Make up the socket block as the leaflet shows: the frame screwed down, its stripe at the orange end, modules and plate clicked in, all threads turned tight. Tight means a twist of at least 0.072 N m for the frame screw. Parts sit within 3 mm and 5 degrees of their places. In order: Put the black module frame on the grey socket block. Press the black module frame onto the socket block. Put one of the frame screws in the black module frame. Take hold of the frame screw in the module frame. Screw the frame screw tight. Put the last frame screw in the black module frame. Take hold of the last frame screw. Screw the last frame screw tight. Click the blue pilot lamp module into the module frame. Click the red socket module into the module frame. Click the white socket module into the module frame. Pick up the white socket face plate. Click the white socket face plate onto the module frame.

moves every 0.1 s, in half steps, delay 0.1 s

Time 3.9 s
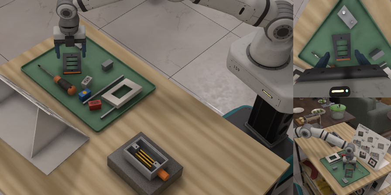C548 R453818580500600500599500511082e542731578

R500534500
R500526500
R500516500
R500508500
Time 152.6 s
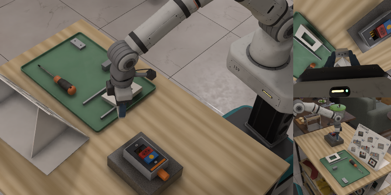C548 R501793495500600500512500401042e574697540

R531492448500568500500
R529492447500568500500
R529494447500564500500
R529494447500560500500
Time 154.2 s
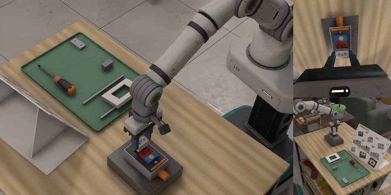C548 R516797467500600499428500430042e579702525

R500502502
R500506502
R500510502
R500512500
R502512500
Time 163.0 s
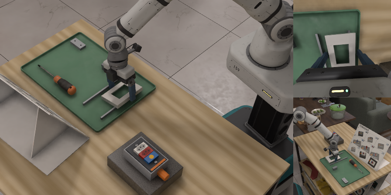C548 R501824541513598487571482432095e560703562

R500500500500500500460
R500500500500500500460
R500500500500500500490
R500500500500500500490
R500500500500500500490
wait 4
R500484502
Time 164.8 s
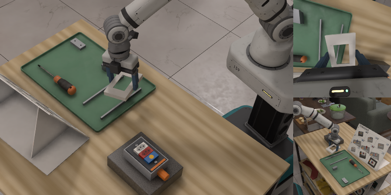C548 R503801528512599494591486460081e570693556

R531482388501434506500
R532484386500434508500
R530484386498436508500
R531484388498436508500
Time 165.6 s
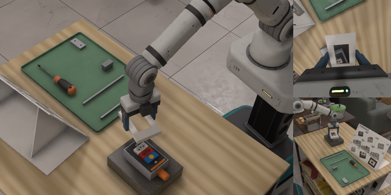C548 R515794481502600502586497551081e580696533

R520502433497474503500
R515510446498484501500
R512518458498492500500
R506522475
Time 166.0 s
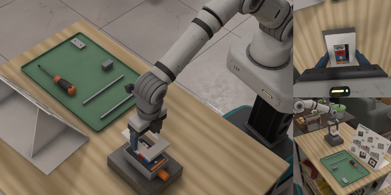C548 R519794466500600501573500568081e582700526

R502522490
R500516498
R502512500
hold
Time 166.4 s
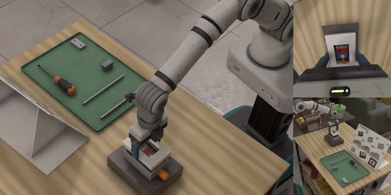C548 R520799463500600500572500569081e581703523

R500502500
hold
hold
R500508502498500501500
R501514504495500503500
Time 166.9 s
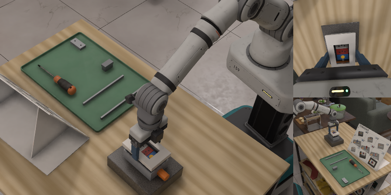C548 R520800463500600500572500569081e581703523

R501516504493500502500
R501514502
R500512502
R500508500498500500500
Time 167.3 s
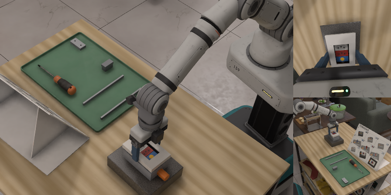C548 R520803463499600496572503569081e581703524

hold
hold
R502502500
R500506500
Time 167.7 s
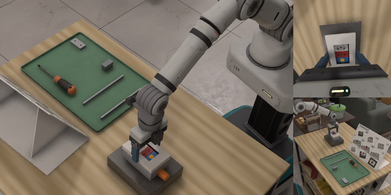C548 R520804463499600495572504569081e580703524

R500506498
hold
R501500496
R501500496
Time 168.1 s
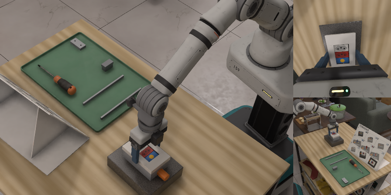C548 R520805463499600495572504569081e580703523

R500502498502498499500
R500502498506500499500
R500502500506500499500
R500504500504500499500
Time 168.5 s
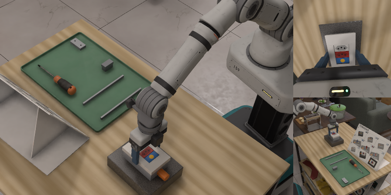C548 R520805463499600498572502569081e580705522

R500504500
R500504500
hold
hold
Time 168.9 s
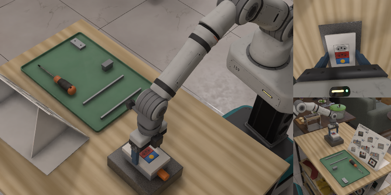C548 R520806463500600499572501569081e580706522

R500508500
R500512500
R500518500
R500524502
R500528502
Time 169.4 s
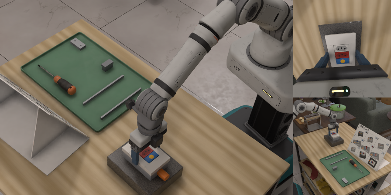C548 R520806463500600499572501569081e579706521

R500530500
hold
R500528500
R500520500
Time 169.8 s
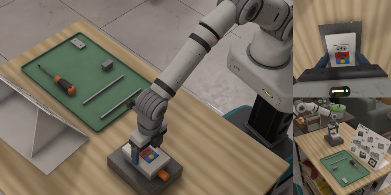C548 R520806463500600499572501569081e579706521

R500512500
R500504500
R500498500
R500496500
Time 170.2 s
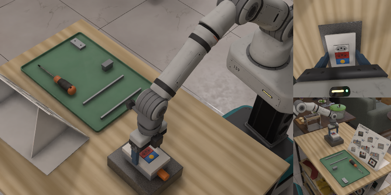C548 R520806463500600499572501569081e580706522

hold
hold
R500500500500500500500
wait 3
R500500500500500500513
hold
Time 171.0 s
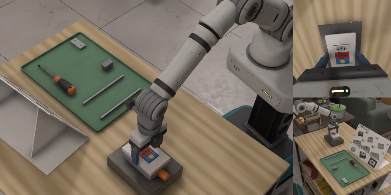C548 R520806463500600499572501569081e580705522

hold
hold
R502494500
R500478500502500500500
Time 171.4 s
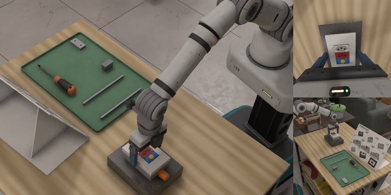C548 R520806463500600499572501569094e580705522

R501458502
R505434505
R508420508
R511422513
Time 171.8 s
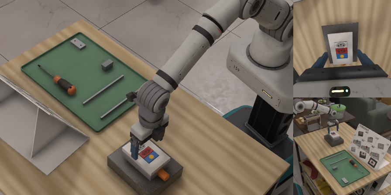C548 R521796464499600500572501569094e582702524

R513436513
R511448513
R510460511
R508472508
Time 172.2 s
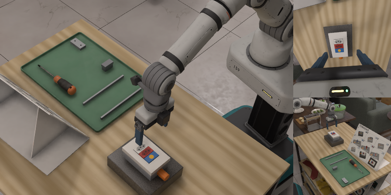C548 R523783466499600500572501569094e586695528

R505480505
R503488503
R501492502
hold
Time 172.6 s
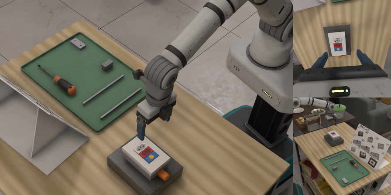C548 R525779467499600500572501569094e588692530

R502498500
hold
hold
hold
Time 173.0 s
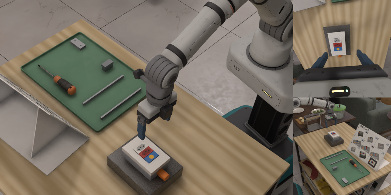C548 R525778467499600500572501569094e588692530

hold
hold
hold
hold
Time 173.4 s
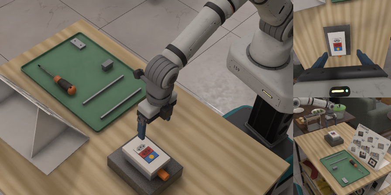C548 R525778467499600500572501569094e588692530

done
